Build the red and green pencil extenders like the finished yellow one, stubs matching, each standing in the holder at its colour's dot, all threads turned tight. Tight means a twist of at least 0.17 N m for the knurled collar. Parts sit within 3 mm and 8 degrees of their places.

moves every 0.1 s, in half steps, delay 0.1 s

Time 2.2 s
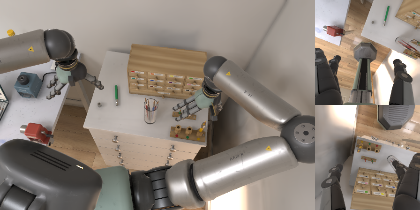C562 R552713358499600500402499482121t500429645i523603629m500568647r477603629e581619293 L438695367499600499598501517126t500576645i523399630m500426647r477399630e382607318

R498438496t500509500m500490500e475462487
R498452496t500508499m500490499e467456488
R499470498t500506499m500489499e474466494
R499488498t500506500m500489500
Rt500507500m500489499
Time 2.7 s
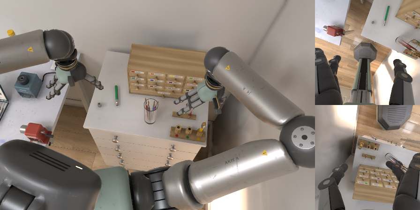C562 R551701358499600500402499482092t500442645i523603629m500552646r477603629e575610288 L438695367499600499598501517126t500576645i523399630m500426647r477399630e382607318

Rt500508500m500489494 L499500498
R498498496t500509499m500489489
R497496497501500497500t500509499m500489486
Rt500509496m500490489
R498498496t500509493m500490494 B500498505
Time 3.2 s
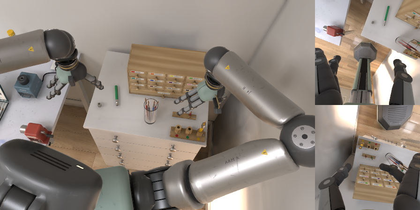C562 R551701358500600500402500482064t500452645i523603629m500534634r477603629e574609288 L438695367499600499598501517126t500576645i523399630m500426647r477399630e382607318

Rt500509490m500491498 B502494516
Rt500509488m500496500 B504490531
Rt500509490m500497500 B505485544
Rt500509494 B506481555
Rt500508497 B507478564
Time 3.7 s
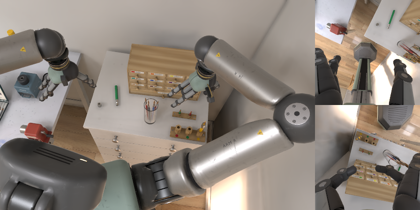C562 R544702371500600500404500471040t500467630i523603629m500525631r477603629e574609301 L430695367499600499596501528126t500576645i523399630m500426647r477399630e380607314

Rt500505501 B508477569
R498496494500500500500t500498502 B509476572
Rt500503500 B509476571
R497498497 B508477567
B507480560
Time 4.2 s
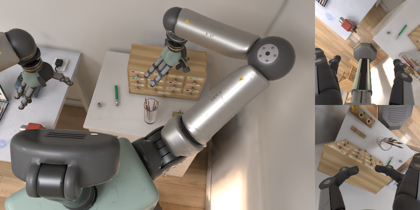C562 R520702398500600500415500447034t500472630i523603629m500524631r477603629e568609337 L410695364500600499585501552126t500576645i523399630m500426647r477399630e376607299

B506483551
Rt500501500 B504487539
B502492525
B501496511
hold
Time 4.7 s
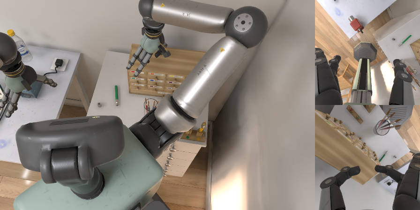C562 R503702410500600500424500435031t500475629i523603629m500524631r477603629e558609360 L400695360500600499576501565126t500576645i523399630m500426647r477399630e376607289

hold
hold
hold
R512494502504504500500t500501500m500499500
R526488506507506501500m500498499
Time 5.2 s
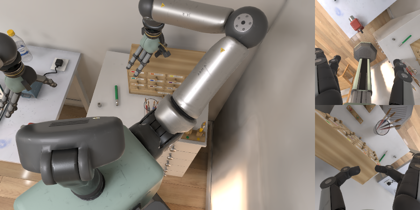C562 R503702410500600500424500435031t500475629i523603629m500524631r477603629e558609361 L400695360500600499576501565126t500576645i523399630m500426647r477399630e376607289

R545480509512510503500t500505498i500498502m500491497r500498502
R561472516519516505500t500502500i500500499m500498500r500500499
R577468524522520506500t500504498i500499501m500495498r500499501
R589468530525522507500t500499501i500501499m500502502r500501499
R594472536523524508500t500500501i500503497r500503497
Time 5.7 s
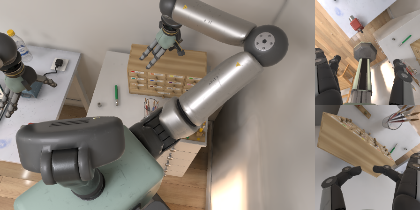C562 R519695416497599516415506447023t500478628i523600631m500519629r477600631e569612350 L400695360500600499576501565126t500576645i523399630m500426647r477399630e376607289

R594480543518524507500i500502498r500502498
R590488549517524508500i500503498r500503498
R586494550512522508500i500503497r500503497e515514483
R586498555509522507500i500502498r500502498e507510497
R584504556508522508500
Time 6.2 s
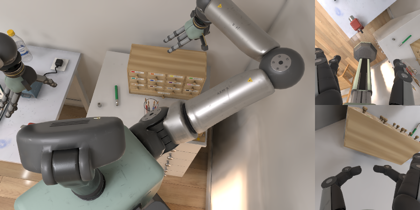C562 R544692430494595532405504468025t500477629i523602629m500520631r477602629e578618338 L400695360500600499576501565126t500576645i523399630m500426647r477399630e376607289

R585510557506520508500
R585514557505520507500
R581522557503520507500
R576534552500520506500
R572550548500520506500
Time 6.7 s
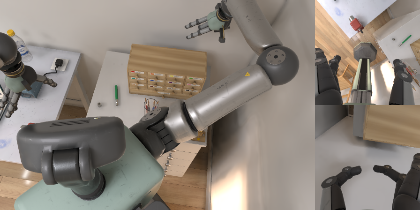C562 R567697447492593536401497487025t500477629i523603629m500520631r477603629e580623344 L400695360500600499576501565126t500576645i523399630m500426647r477399630e376607289

R566562539498518505500
R557574528495516504500
R551586518494514502500
R539592510494512500500
R531594502492510501500
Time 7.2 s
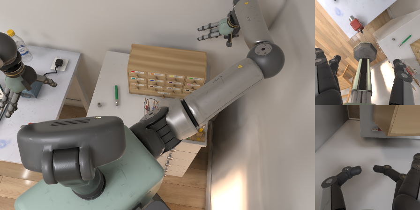C562 R584717456493594533400492502025t500477629i523603629m500520631r477603629e580634356 L400695360500600499576501565126t500576645i523399630m500426647r477399630e376607289

R523598499492510501500
R518600497491508499500
R513602495491508499500
R509602496493508499500
R501602497493506499500
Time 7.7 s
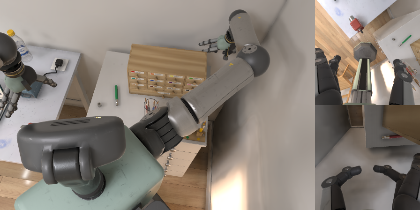C562 R590746456495597524401492511025t500477629i523603629m500520631r477603629e578648366 L400695360500600499576501565126t500576645i523399630m500426647r477399630e376607289

R493596499493504499500
R485582500496504500500
R479562502
R481542501
R483526501
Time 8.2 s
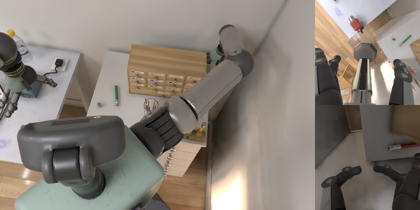C562 R586769457496598520401492515025t500477629i523603629m500520631r477603629e574663375 L400695360500600499576501565126t500576645i523399630m500426647r477399630e376607289

R487514499499500498500
R491508499
R496502500
R497500497
hold
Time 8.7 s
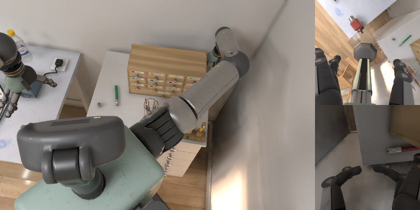C562 R584773458496598520401493515025t500477629i523603629m500520631r477603629e572666377 L400695360500600499576501565126t500576645i523399630m500426647r477399630e376607289

hold
hold
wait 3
R500496494
R499494492
hold
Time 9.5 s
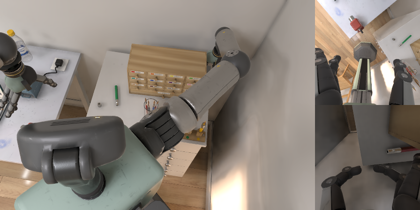C562 R584773457496598520401493515025t500477629i523603629m500520631r477603629e572666376 L400695360500600499576501565126t500576645i523399630m500426647r477399630e376607289

hold
hold
R499498498
R501502502
R502504506
R501506502
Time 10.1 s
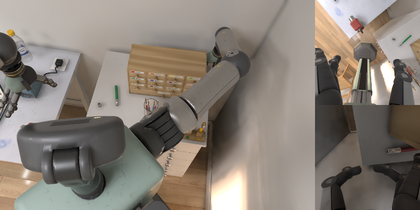C562 R584773458496598520401493515025t500477629i523603629m500520631r477603629e572666377 L400695360500600499576501565126t500576645i523399630m500426647r477399630e376607289

R499506498
R498506496
R500508496
R500508496
R498508496
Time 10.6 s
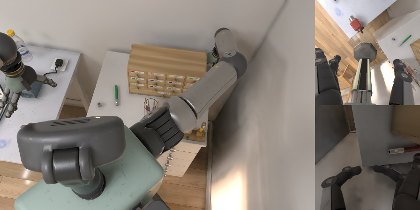C562 R584775459496598520401493515025t500477629i523603629m500520631r477603629e571669378 L400695360500600499576501565126t500576645i523399630m500426647r477399630e376607289

R499508498
R501508497
R500506496
R500504494
R498504494
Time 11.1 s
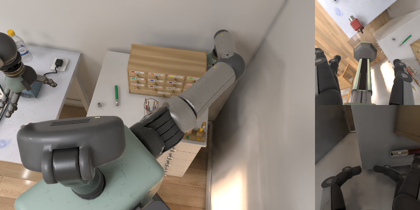C562 R584778459496598520401493515025t500477629i523603629m500520631r477603629e570671378 L400695360500600499576501565126t500576645i523399630m500426647r477399630e376607289

R498504496
R500502496
R500502496
R500502496
R498504496
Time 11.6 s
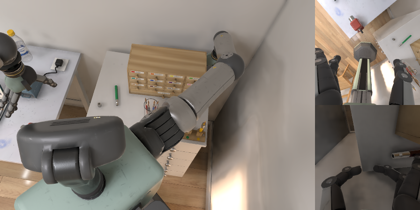C562 R584780459496598520401493515025t500477629i523603628m500520631r477603629e570672379 L400695360500600499576501565126t500576645i523399630m500426647r477399630e376607289

hold
R498496496500500500500i500498502
Ri500497503
hold
R500498496
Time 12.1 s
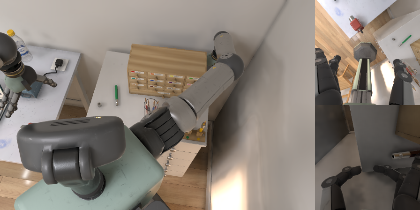C562 R584780459495598520401492515025t500477629i523604628m500520631r477603629e570673379 L400695360500600499576501565126t500576645i523399630m500426647r477399630e376607289

Ri500497502
hold
hold
hold
R503500497i500499502
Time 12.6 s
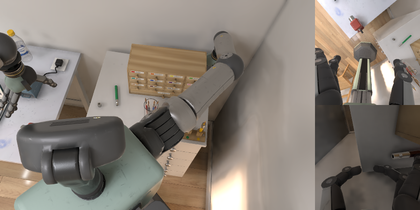C562 R584780459495598520401492515025t500477629i523603628m500520631r477603629e570672379 L400695360500600499576501565126t500576645i523399630m500426647r477399630e376607289

R505500496
R508498492
R511498491i500496504
R514500492i500495504
R518500490i500496504
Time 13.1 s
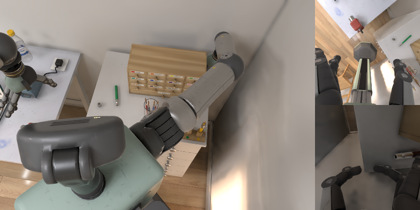C562 R586780458495598519401492515025t500477629i523605627m500520631r477603629e570672379 L400695360500600499576501565126t500576645i523399630m500426647r477399630e376607289

R519500488i500495504
R522500486i500495505
R523502488
R523502488i500495504
R522500486i500496503
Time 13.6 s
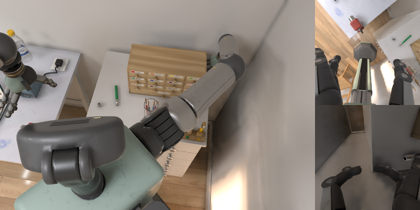C562 R591781456495598520401492515025t500477629i523603629m500520631r477603629e571672378 L400695360500600499576501565126t500576645i523399630m500426647r477399630e376607289

R521498489i500499500
R523498488i500503497
R522500486i500504497
R522500486
R521500487
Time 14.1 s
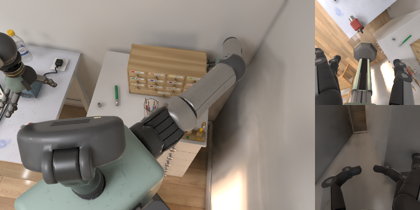C562 R598782453496598519401493515025t500477629i523601630m500520631r477603629e571672377 L400695360500600499576501565126t500576645i523399630m500426647r477399630e376607289

R519500488
R518500490
R515500489
R511500491
R509500492
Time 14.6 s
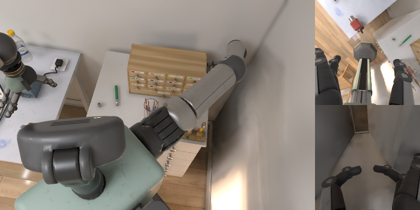C562 R603782452496598519401493515025t500477629i523603629m500520631r477603629e571673377 L400695360500600499576501565126t500576645i523399630m500426647r477399630e376607289

R506502493
Ri500500499
R502500495
Ri500499501
Ri500500501
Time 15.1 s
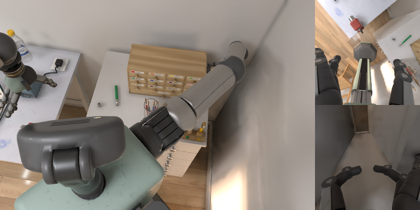C562 R605783451496598520401493515025t500477629i523604628m500520631r477603629e571674377 L400695360500600499576501565126t500576645i523399630m500426647r477399630e376607289

Ri500498502
R498496494i500497503
R498488494i500500501
R498478494i500499501
R490464498501502502500
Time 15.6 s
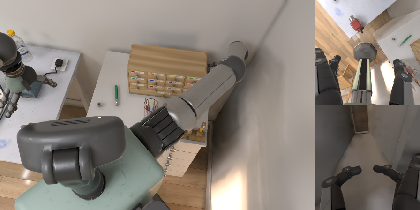C562 R605782451496598519401493515025t500477629i523602629m500520631r477603629e571673377 L400695360500600499576501565126t500576645i523399630m500426647r477399630e376607289

R478452499502502506500
R465452500501502508500i500501499
R454458500498504512500
R457470501498504512500
R468480501499502509500
